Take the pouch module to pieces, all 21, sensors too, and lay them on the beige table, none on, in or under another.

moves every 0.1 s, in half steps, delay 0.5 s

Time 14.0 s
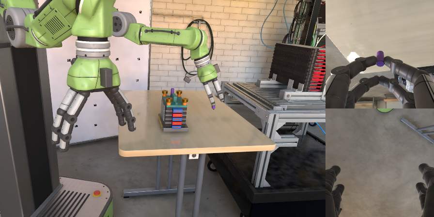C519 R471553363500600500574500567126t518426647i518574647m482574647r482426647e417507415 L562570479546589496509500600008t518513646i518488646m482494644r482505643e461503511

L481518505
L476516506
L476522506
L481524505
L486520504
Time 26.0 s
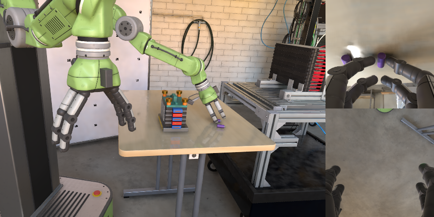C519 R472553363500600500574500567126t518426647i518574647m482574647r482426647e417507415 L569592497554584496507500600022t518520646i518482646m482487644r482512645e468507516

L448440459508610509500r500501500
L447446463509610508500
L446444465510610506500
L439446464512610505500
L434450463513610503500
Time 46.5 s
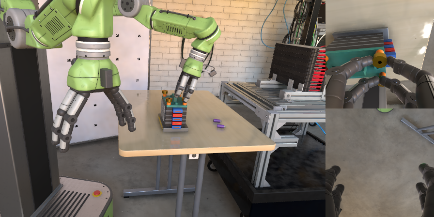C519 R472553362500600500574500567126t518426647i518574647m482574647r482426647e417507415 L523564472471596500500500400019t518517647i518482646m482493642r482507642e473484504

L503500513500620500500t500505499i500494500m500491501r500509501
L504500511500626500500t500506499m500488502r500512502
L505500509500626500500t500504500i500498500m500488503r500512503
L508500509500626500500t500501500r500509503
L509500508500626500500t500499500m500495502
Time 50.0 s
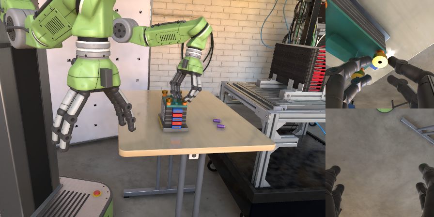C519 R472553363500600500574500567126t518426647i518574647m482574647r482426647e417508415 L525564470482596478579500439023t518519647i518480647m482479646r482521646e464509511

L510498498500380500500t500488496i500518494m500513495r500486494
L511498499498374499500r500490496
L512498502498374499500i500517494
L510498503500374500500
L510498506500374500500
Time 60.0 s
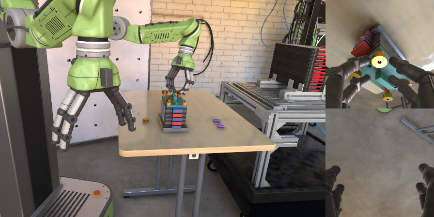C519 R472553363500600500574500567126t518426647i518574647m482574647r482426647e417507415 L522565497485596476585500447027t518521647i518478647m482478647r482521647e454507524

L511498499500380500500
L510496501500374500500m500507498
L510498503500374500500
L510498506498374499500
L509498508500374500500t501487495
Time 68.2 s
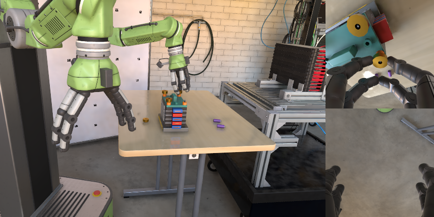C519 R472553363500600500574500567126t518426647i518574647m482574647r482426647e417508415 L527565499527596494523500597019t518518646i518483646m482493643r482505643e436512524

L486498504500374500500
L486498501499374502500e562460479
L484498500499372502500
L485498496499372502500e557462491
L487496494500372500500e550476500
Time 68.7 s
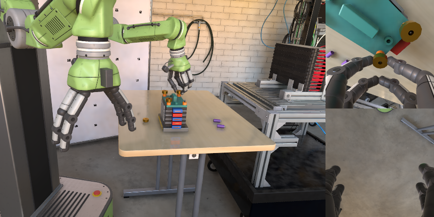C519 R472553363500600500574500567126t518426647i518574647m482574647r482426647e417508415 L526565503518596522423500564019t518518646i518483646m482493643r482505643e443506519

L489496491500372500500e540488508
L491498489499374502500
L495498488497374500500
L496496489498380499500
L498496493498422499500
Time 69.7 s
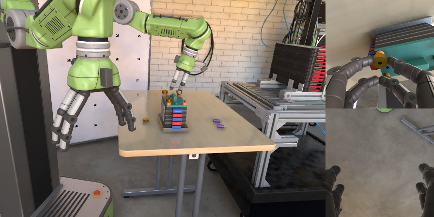C519 R472553363500600500574500567126t518426647i518574647m482574647r482426647e417508415 L520565500472596502496501400019t518517646i518482647m482493643r482505643e464490518

Lt500497499i500504499m500501500r500499500
Lt500501500i500499500m500499500r500501500
L499498502498510499500i500499500
L499498507498550499500t500502500i500499500m500498500r500502500
L501500511501596498500t500503500i500499500m500498500r500503500
L503498513501620498500t500506500i500495499m500492501r500509501
L504500511500626500500i500494499m500489502r500513502
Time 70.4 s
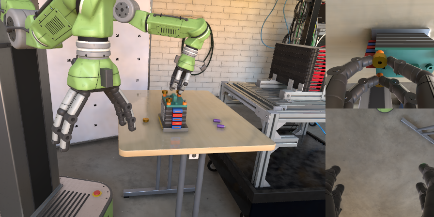C519 R472553363500600500574500567126t518426647i518574647m482574647r482426647e417508415 L520565500471596497511500401020t518517646i518482647m482492643r482505643e464489519

L507500511500626500500t500503500i500496499m500489502r500513502
L508500509500626500500i500499500m500492502r500510502
L508498506500626500500m500495502r500506502
L509500505500626500500m500497501
L512500502500628500500m500498501r500502501
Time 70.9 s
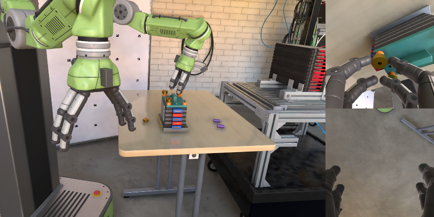C519 R472553363500600500574500567126t518426647i518574647m482574647r482426647e417508415 L520565502475596512456500410027t518522646i518479647m482489643r482509643e463492516

L511500499500628500500
L509500495501626498500
L508500494500626497500
L505498491498626499500
L502500491500626500500
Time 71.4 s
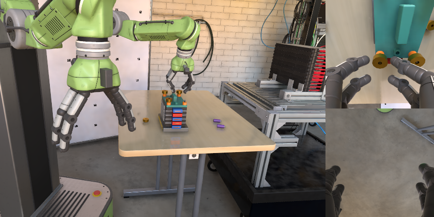C519 R471553363500600500574500567126t518426647i518574647m482574647r482426647e417508415 L524565504500596528400500500033t518525646i518475646m482477646r482523646e452503515

L501500490500628500500
L499500489500628500500
L496498489500626500500
L493498489498626499500
L489500491498626499500
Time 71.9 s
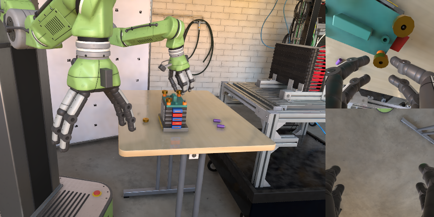C519 R472553363500600500574500567126t518426647i518574647m482574647r482426647e417508415 L527565502526596512456500590033t518525646i518475647m482476647r482524647e439513521

L487500494498628499500
L487498497500628500500
L487498500500626500500
L487498503500626500500
L485500506500618500500
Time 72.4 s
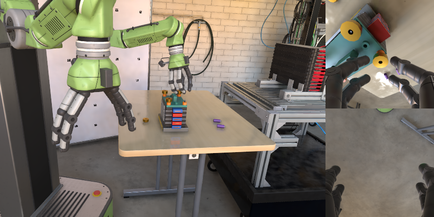C519 R472553363500600500574500567126t518426647i518574647m482574647r482426647e417508415 L527565498522596482562500579033t518525646i518475647m482476647r482524647e438516525

L492496504498576499500
L495498503500530500500
hold
hold
Lt500498500i500503500m500503500r500497500
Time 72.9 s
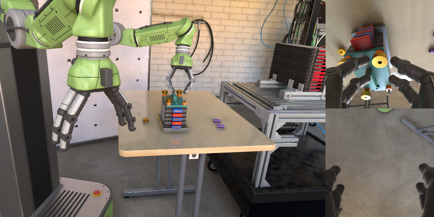C519 R472553363500600500574500567126t518426647i518574647m482574647r482426647e417508415 L523565496493596472598500478033t518525646i518475647m482476647r482524647e451513525

Lt500492500i500505500m500505500r500495500
Lt500496500m500505500r500495500
Lt500496500i500505500m500505500r500495500
Lt500500501i500505500m500505500r500495500
L497498500500492500500t500499500i500501500m500501500r500499500
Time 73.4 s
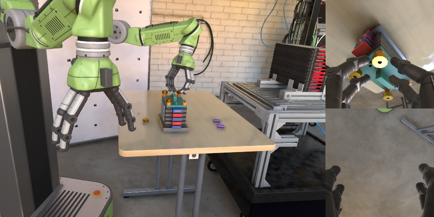C519 R471553363500600500574500567126t518426647i518574647m482574647r482426647e417508415 L521565497484596476584500446033t518525646i518475647m482476647r482524647e455511524

L503500497500450500500t500495499i500506498m500506498r500494498
L508500496500404500500t500491496i500512495m500511495r500489495
L511498499500380500500t500489496i500516494m500514494r500486494
L510498501500374500500t500490496
L510498503501374498500t500489496i500517494m500506498r500494498
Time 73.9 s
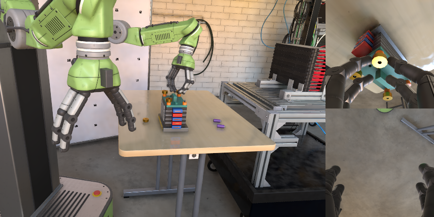C519 R472553363500600500574500567126t518426647i518574647m482574647r482426647e417508415 L522565497484596476585500447023t518519647i518480647m482482647r482518647e455511524

L509498508501374498500t500488496
L508498509500374500500
L507498511500374500500i500515495
L503498513500374500500
L500498513501374498500
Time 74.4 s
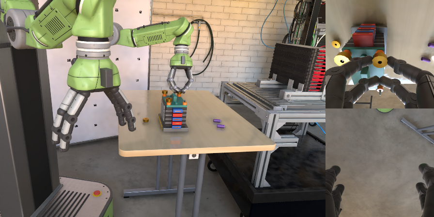C519 R472553363500600500574500567126t518426647i518574647m482574647r482426647e417508415 L524565496505596472598501521020t518518646i518482646m482494642r482507642e445514525

L497500513501374498500
L494500510500372500500
L491498511500374500500
L489498509502374501500
L486498507500374503500e556468471
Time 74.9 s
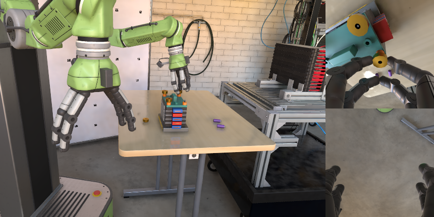C519 R472553363500600500574500567126t518426647i518574647m482574647r482426647e417508415 L528565499527596493524500597020t518518647i518482646m482494643r482506643e437514524

L486498504499374502500
L486498501500372500500
L486498498502372501500
L485498496500374503500
L487498494499374502500e550460500
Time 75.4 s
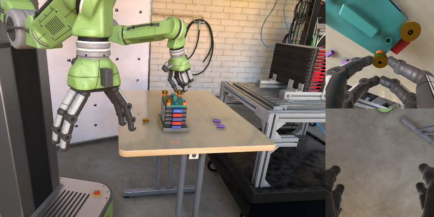C519 R472553363500600500574500567126t518426647i518574647m482574647r482426647e417508415 L526565503518596522423500564020t518518647i518482646m482494643r482506643e443508519

L489498491499374502500
L491498489500374500500
L495498488500374500500
L496498489497382500500
L498496493497422500500
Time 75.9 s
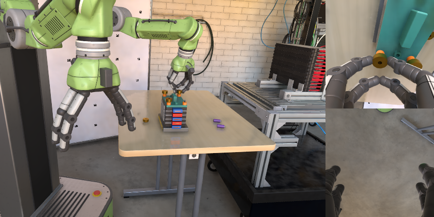C519 R471553363500600500574500567126t518426647i518574647m482574647r482426647e417508415 L522565504488596526409500458020t518518647i518482647m482494643r482506643e457497514

L498498496499468502500
L498498499
hold
Lt500492497i499513496m500504499r500496499
Lt500497499i500504499m500501500r500499500
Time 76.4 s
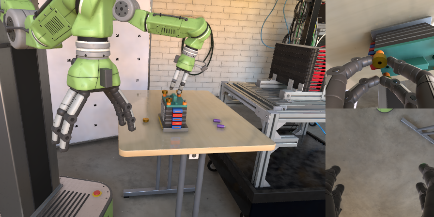C519 R471553363500600500574500567126t518426647i518574647m482574647r482426647e417508415 L520565500472596502496501400020t518518647i518482647m482494643r482506643e464488518

Lt500501500i500499500m500499500r500501500
Lt500501500i500499500m500499500r500501500
L499500502500508500500t500502500i500499500m500498500r500502500
L499500507500550500500t500502500i500498500m500497500r500503500
L501498511498596499500t500506500i500495500m500491501r500509501
L503498513498620499500t500505500i500495499m500488502r500512502
L503500513500626500500i500498500m500488503r500512503
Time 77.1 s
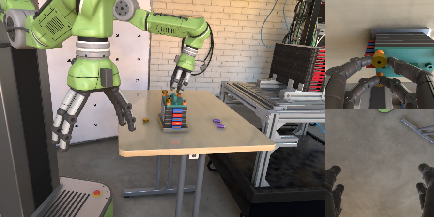C519 R472553363500600500574500567126t518426647i518574647m482574647r482426647e417508415 L520564500471596497510500400023t518518647i518480647m482493643r482507643e464488519

L504500511500626500500i500500499m500491502r500509502
L508498509500626500500
L510500506501626498500m500497501r500503501
L510500503500626500500
L510500501500626500500
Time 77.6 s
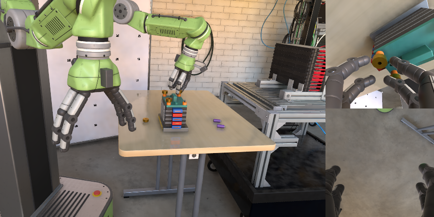C519 R472553363500600500574500567126t518426647i518574647m482574647r482426647e417508415 L521564502476596515446500416033t518524647i518475647m482483644r482517644e463491516

L511500499500628500500
L509500495500628500500
L508498494500626500500
L505500491498626499500
L503500490498626499500
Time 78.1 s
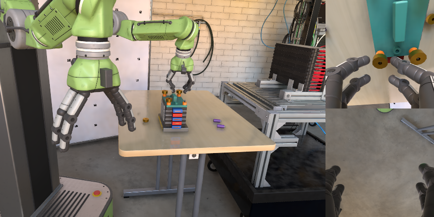C519 R472553363500600500574500567126t518426647i518574647m482574647r482426647e417508415 L524564504503596528401500511033t518525647i518476646m482476647r482524647e452502515

L501500490500626500500
L498500490501628498500
L496498489498628499500
L493498489498626499500
L491498492500626500500
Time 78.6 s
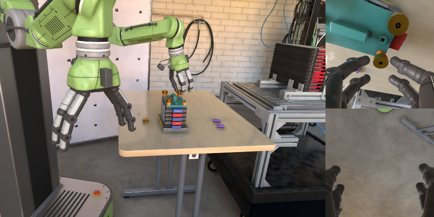C519 R472553363500600500574500567126t518426647i518574647m482574647r482426647e417508415 L527564501527596509467500594033t518525647i518476646m482476647r482524647e439512521

L487500494500628500500
L487498497500628500500
L487498500498626499500
L487498503498626499500
L486498504500618500500
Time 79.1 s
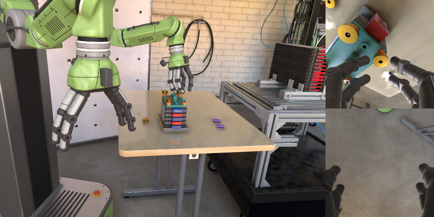C519 R472553363500600500574500567126t518426647i518574647m482574647r482426647e417508415 L526564497520596480570500571033t518525647i518476646m482476647r482524647e438514525

L489498504500576500500
L495498503500530500500
hold
hold
Lt500497500i500502501m500503500r500497500
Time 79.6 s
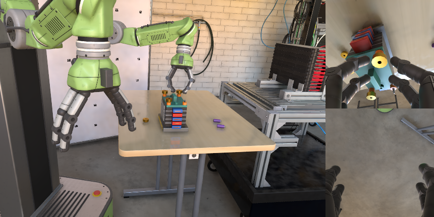C519 R472553363500600500574500567126t518426647i518574647m482574647r482426647e417508415 L522564497491596473594500467033t518525647i518476646m482476647r482524647e450512525

Lt500494500i500507501m500505500r500495500
Li500504500m500505500r500495500
Lt500494500i500506500m500505500r500495500
Lt500498500i500501500m500505500r500495500
L500500500500492500500t500497499i500506499m500504499r500496499
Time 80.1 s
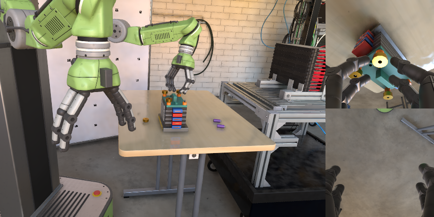C519 R471553363500600500574500567126t518426647i518574647m482574647r482426647e417508415 L521564497485596476584500446033t518525647i518476646m482476647r482524647e455510524

L503500500500450500500t500493497i500512496m500509497r500491497
L507500498500404500500t500489495i500518493m500513494r500487494
L508500499500380500500i500518493
L510498501500376500500t501488496i500518494m500508497r500492497
L510498503500374500500i500517494
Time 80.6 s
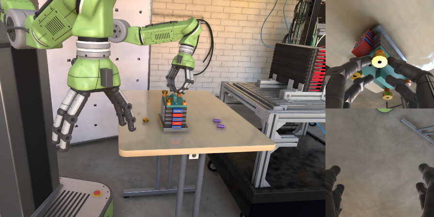C519 R472553363500600500574500567126t518426647i518574647m482574647r482426647e417508415 L522564497485596476585500447023t518519647i518480647m482483647r482517647e455510524

L510498506500374500500
L508498509500374500500
L507498511500374500500
L503498513500374500500
L500498513500374500500
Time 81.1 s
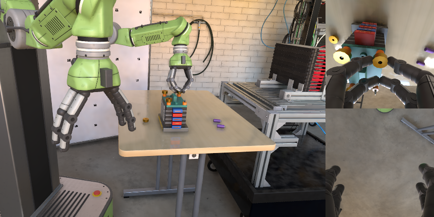C519 R471553363500600500574500567126t518426647i518574647m482574647r482426647e417508415 L525564497509596473595500532020t518518647i518482646m482494642r482507642e445513525

L497500513500372500500
L494500513500374500500
L491498511502372501500
L489498509502372501500
L488498508500374500500
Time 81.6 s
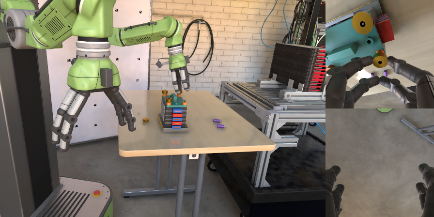C519 R472553363500600500574500567126t518426647i518574647m482574647r482426647e417508415 L528564500528596496513500599020t518518647i518482647m482494643r482506643e436513524

L486498507500374500500
L485498503500372500500e559460479
L484498500500372500500
L486498498500374500500e553460492
L487496494500374500500e547472500
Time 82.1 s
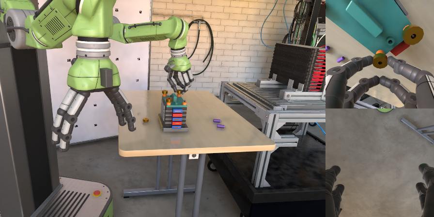C519 R472553363500600500574500567126t518426647i518574647m482574647r482426647e417508415 L526564503515596524416499554019t519518647i518482647m482494643r482506643e444507518

L488494493500374500500e538488508
L489494491500372500500i501516495m500503499r500497499e527494515
L493492489500374500500e517492520
L496490489500382500500t500490496i501515494e505496522
L498492493500424500500i501515494m500502499r500498499
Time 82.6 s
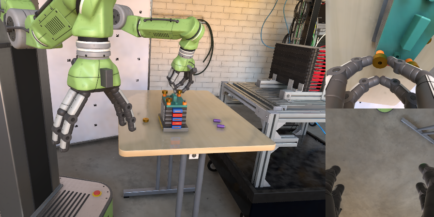C519 R472553363500600500574500567126t518426647i518574647m482574647r482426647e417508415 L522564504485596525414500449019t519518647i518482647m482494643r482506643e457496514

L497498497500468500500i501515494
Li501514495
L499498502i501515495
Lt499489496i501515495m500503499r500497499
L499492502i501515495
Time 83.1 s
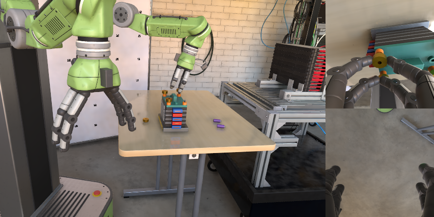C519 R472553363500600500574500567126t518426647i518574647m482574647r482426647e417508415 L520563500471596499504500400020t519517647i518482647m482494643r482507643e463494518

L494484500500504500500i501516495
L478474492498526499500i501515495
L459470481500554500500i501515495m500502499r500498499
L445476475500584500500t501490496i501515494
L441488471500604500500i501514494
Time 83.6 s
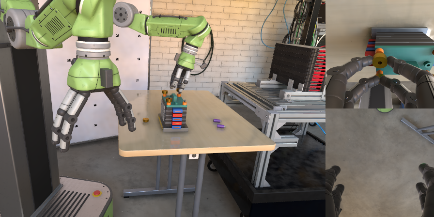C519 R472553363500600500574500567126t518426647i518574647m482574647r482426647e417508415 L520563500471596497510500401020t518517647i518482647m482493643r482507643e463494519

L442498472502614501500i501514495m500501499r500499499
L448500472502616501500i501514495m500502499r500498499
L454500474500616503500t500489496i501515495m500503499r500497499
L458500475499614502500t500488495i501516494m500504498r500496498
L462504474499614502500i501517494
